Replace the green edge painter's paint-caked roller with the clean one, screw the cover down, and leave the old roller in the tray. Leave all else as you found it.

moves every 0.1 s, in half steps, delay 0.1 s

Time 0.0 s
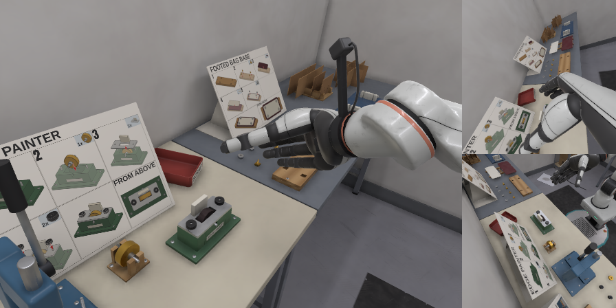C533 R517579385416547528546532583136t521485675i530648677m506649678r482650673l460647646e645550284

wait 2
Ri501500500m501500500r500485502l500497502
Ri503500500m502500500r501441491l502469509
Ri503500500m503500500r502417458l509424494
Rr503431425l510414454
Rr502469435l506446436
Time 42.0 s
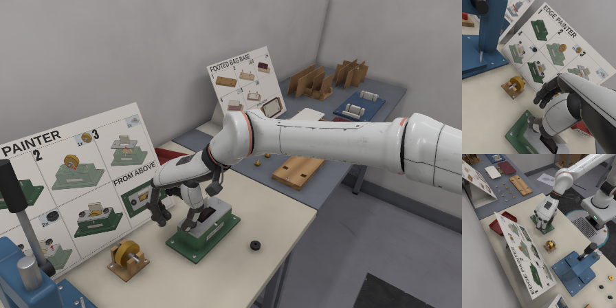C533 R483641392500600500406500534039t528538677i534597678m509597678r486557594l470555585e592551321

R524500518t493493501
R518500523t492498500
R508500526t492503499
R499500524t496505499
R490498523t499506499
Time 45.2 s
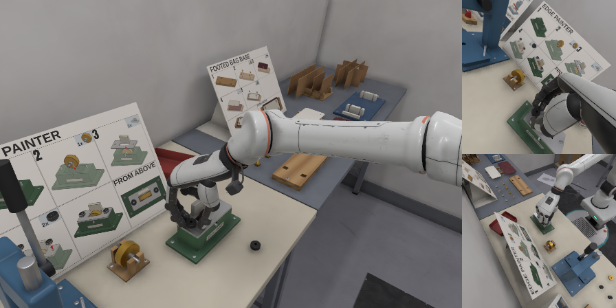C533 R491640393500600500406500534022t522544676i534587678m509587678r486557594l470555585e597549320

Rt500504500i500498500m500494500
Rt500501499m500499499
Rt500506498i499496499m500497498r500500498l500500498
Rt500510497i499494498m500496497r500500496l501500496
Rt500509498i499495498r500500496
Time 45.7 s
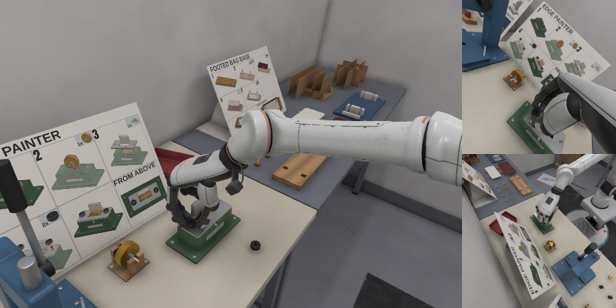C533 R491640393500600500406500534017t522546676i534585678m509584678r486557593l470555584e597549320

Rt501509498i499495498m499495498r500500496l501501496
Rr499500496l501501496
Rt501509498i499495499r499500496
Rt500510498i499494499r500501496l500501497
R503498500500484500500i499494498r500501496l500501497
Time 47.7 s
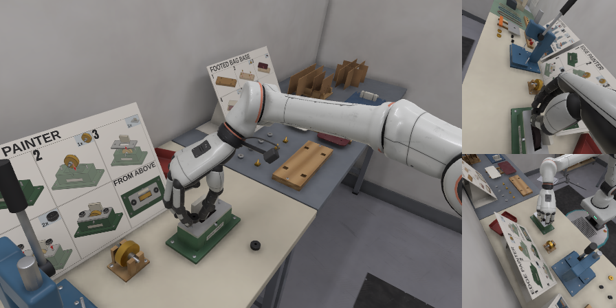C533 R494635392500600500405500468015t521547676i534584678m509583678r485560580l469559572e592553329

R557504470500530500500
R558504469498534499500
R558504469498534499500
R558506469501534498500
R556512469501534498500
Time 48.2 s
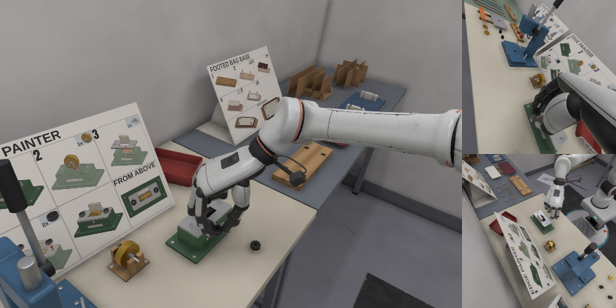C533 R509637384500600499400500498015t521547676i534584678m509583678r485560580l469559572e608546312

R552520471501532498500
R537536480500532497500
R522552487500532497500
R509560494501526498500
R501556498501518498500
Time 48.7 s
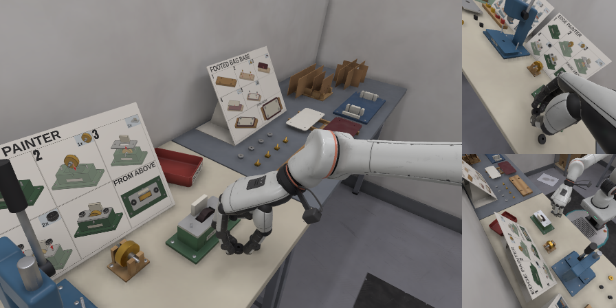C533 R519647378500600499404500529015t521547676i534584678m509583678r485560580l469559572e616544302

R500548500
R500536500502502501500
R501520498502500501500
R501508498
hold
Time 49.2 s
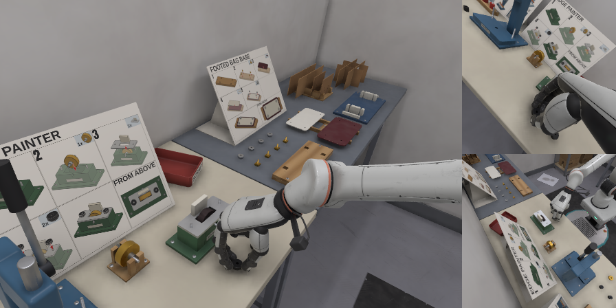C533 R519657378500600500406500535015t521547676i534584678m509583678r485560580l469559572e614544305

hold
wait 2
Rt501512496i498493497r500501499
R502500501
hold
hold
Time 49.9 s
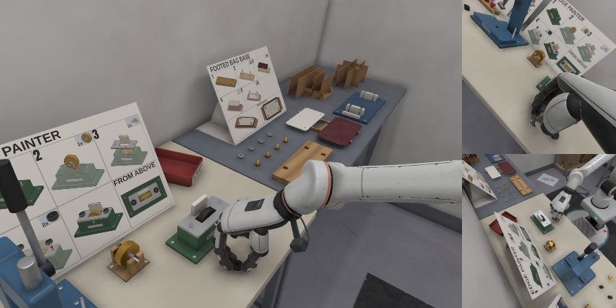C533 R519657378500600500406500534015t522547676i534584678m508583678r486561580l469559572e614544305

hold
R500500500t500506499i499496499m500497499
Rt500501500i500499500m500499500
Rt500499500i500501500m500501500
R501502498t500499500i500502500m500502500
Rt500498500i500502500m500503500
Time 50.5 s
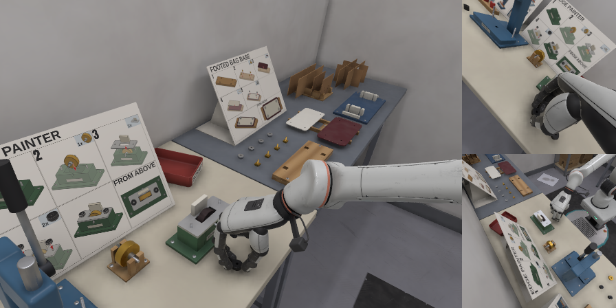C533 R519657378500600500406500535018t522546676i534585678m508584678r486561579l469559572e613544305

Rt500497500i500503500m500503500
R503500500t500490500i500509500m500511500r500499502l500499502
R503496500t500483500i500517499m500518499r500497509l501497508
R501482498t500481500i499518499m500518499r500498506l501498505
R500466500499500502500t500491500i500508500m500507500r500496506l502497505
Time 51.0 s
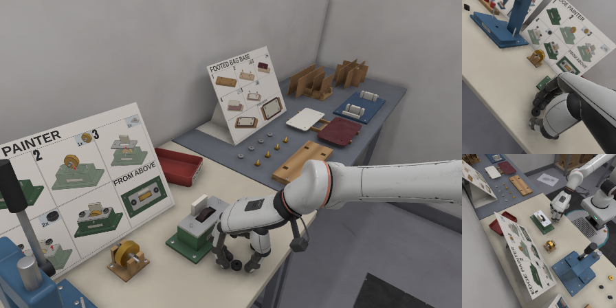C533 R519656378500600500406500534045t522533676i534599677m508599678r486559585l469557577e614544304

R502448504492504504500t500501501i500500501m500500501r500498505l501498504
R501438508483508510500m500497501
R495432516476510512500t500504500r500500503
R488436526472510514500r500500502l500500502
R478446539469510514500r500501502
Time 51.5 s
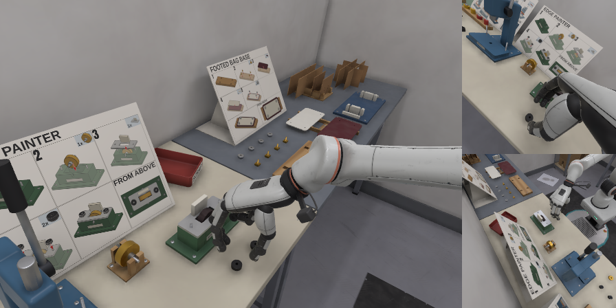C533 R518641380492599487408498540050t522531677i534602678m508602678r486556591l470555582e614544305

R471458548469512514500r500501502l500501502
R466466552471512516500
R466472552470512517500
R463478552470512517500
R459484554471512516500
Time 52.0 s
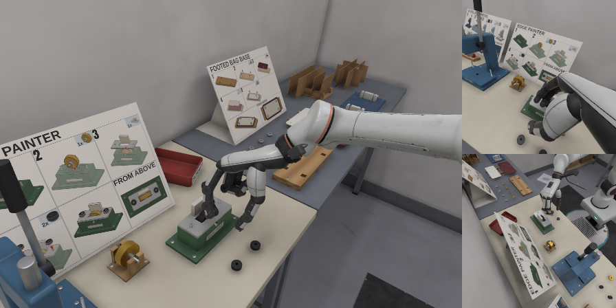C533 R508630391476589461413498550049t522532676i534602678m508602678r486557594l469555585e605548321

R456490555474512515500
R453496552476512515500
R455504546486508509500
R460512540
R474520521500502503500
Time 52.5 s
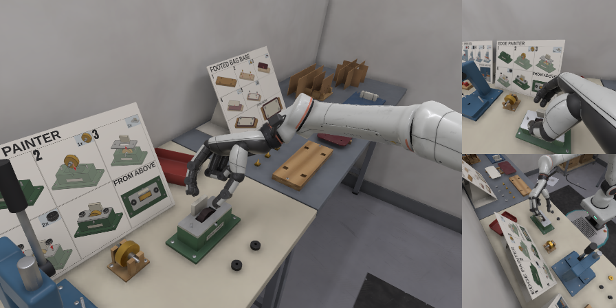C533 R495629405464577447418501557049t522532676i534602678m508602678r486557594l469555585e596556338

R490524507
R500518500
R501508498
R501500498
hold
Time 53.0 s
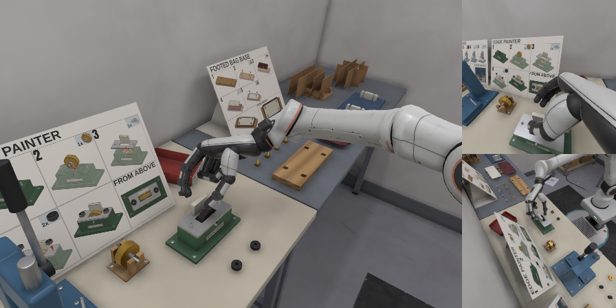C533 R493633407463577447418500557049t522532676i534602678m508602678r486557594l469555585e595557340

hold
R501510498t500504500i500495500m500494500
R503520500
R503524500t500504500i500495500m500494500
R503518500t499504500i500495500m500494500
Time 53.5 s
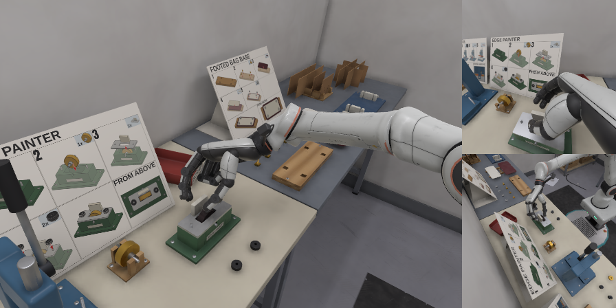C533 R493637407463577447418500557040t522535676i534597678m508596678r486557594l469555585e595558341

R501510498i500495500m500494500
Rt500504500i500495500m500494500
Rt500504500i500495500m501494500
Rt500504500i500495500m501494500
Rt500504500i500495500m500494500
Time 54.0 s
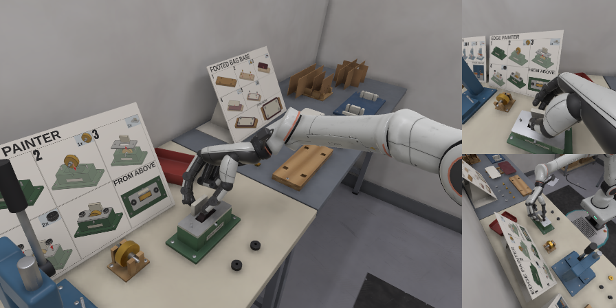C533 R493638407463577447418500557025t521541677i534589678m509586678r486557594l469555585e594558341

Rt500504500i500494500m500494500
Rt500504500i500494500m500494500
Rt500505500i500494500m500494499
Rt500505500i500494500m500499499
Rt500505500i500494500
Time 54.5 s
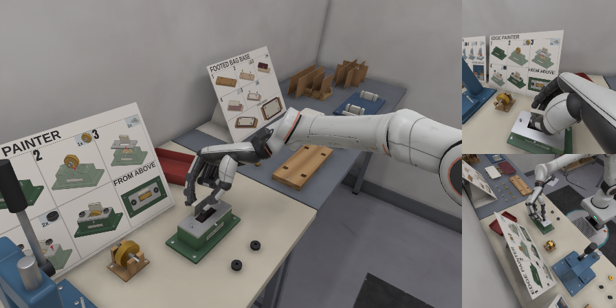C533 R493638407463577448418500557011t522548677i534580679m509580679r486557594l469555585e594558341

Rt500505500i500499499
Rt500504499i499496499m499496499
Rt501513496i498491497m499492497r500500497l501501497
Rt502521492i497486495m499488495r500500496l501501496
Rt502524491i497486494m499488494r500500496
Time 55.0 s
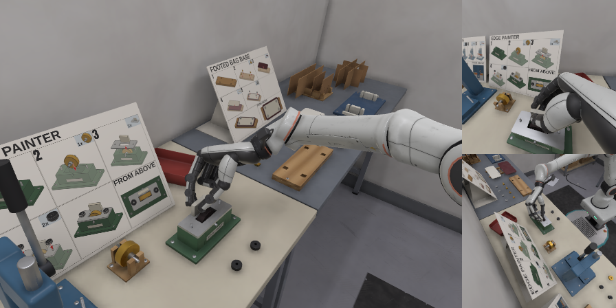C533 R493638407463577447418500558007t522550676i534579679m509579678r486557591l470556582e594558341

Rt502524491i497485494m499487494r500500496l501501496
Rm499488495r500500496
R504496498r500501496l501501497
R502492497i496486495r500501496l500501497
R501488498
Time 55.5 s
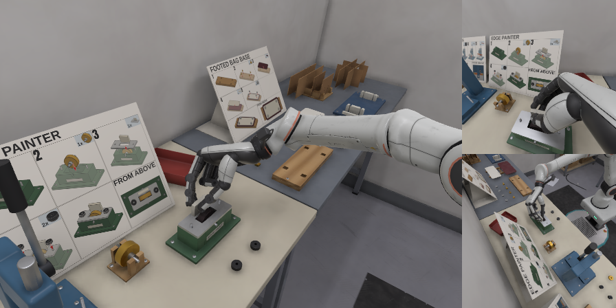C533 R493638407463577448418500558006t521551676i535578678m508578678r486558585l470558577e595558340

R501484498r499501496l500501497
R503480500
R503476500t503525491r499501497l500501497
R506472499
R512468501r500502498
